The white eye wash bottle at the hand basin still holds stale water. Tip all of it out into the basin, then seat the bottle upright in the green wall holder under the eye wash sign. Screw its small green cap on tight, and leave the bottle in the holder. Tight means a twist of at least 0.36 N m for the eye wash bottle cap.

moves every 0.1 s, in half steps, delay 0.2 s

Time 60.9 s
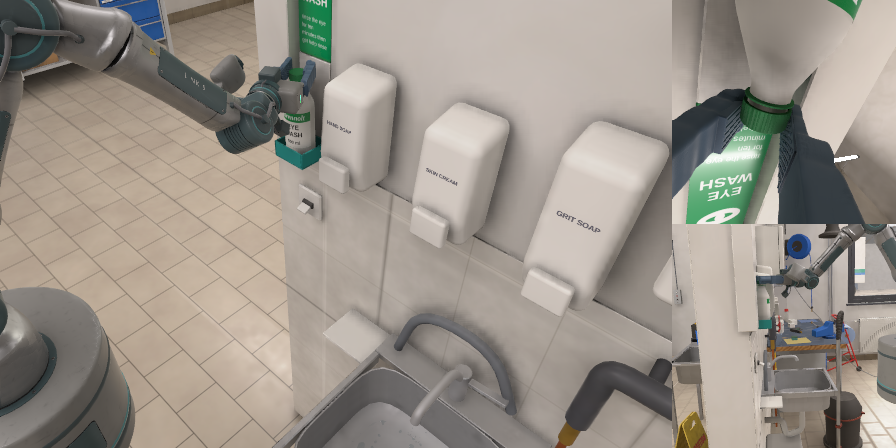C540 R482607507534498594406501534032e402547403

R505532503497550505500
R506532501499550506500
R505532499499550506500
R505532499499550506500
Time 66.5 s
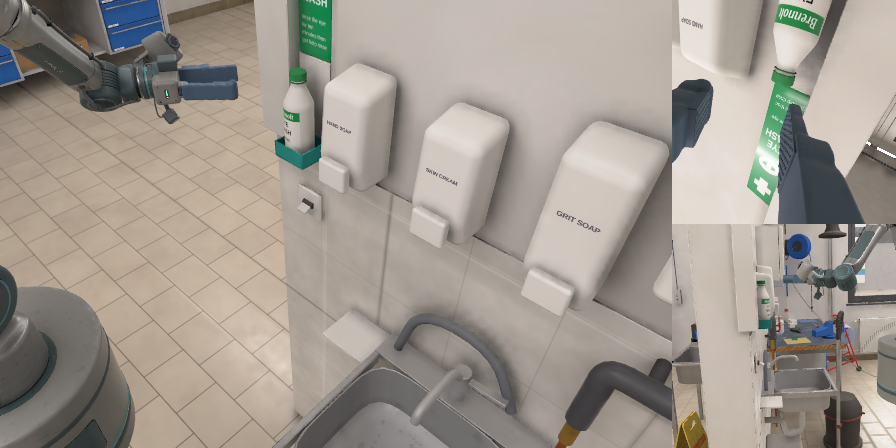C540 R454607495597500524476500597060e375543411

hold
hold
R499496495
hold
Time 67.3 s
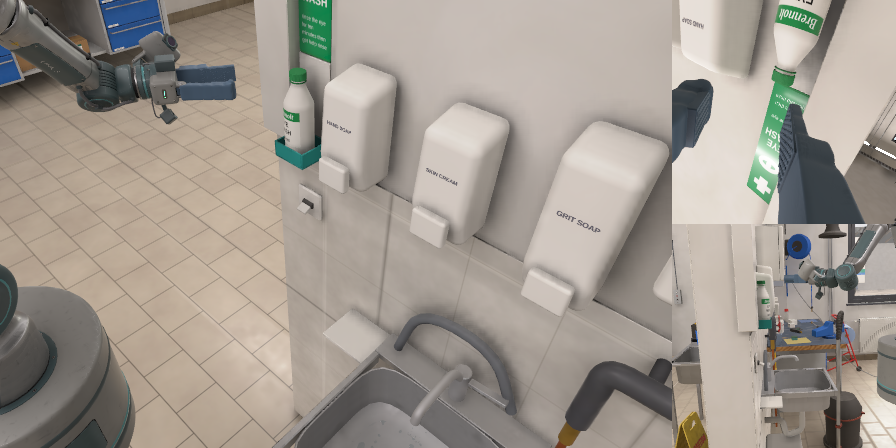C540 R453607495597500524476500597060e375543412

hold
hold
hold
hold
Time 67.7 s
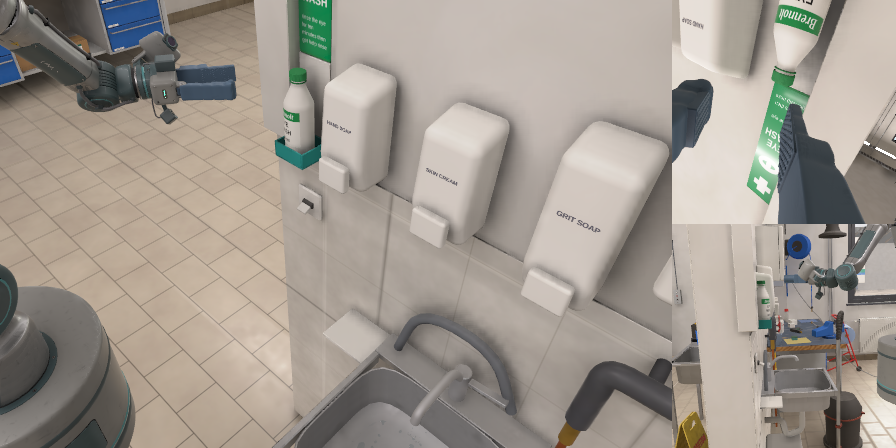C540 R453607495597500524476500597060e375543412

hold
hold
hold
hold
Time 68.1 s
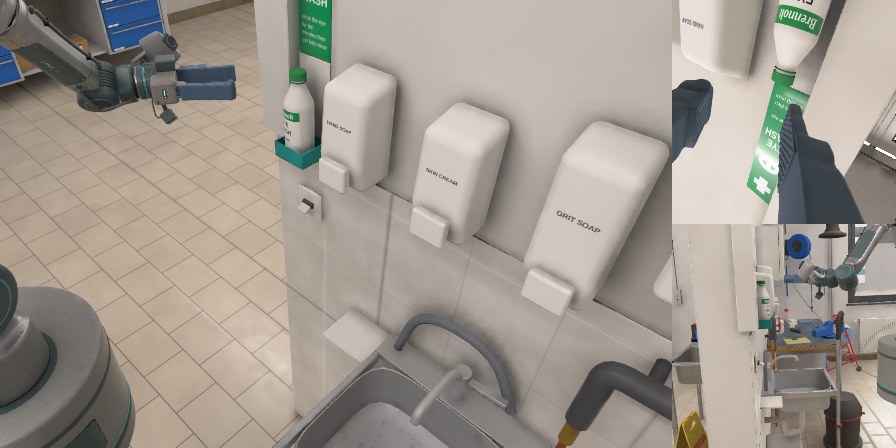C540 R453607495597500524476500597060e375543412

done
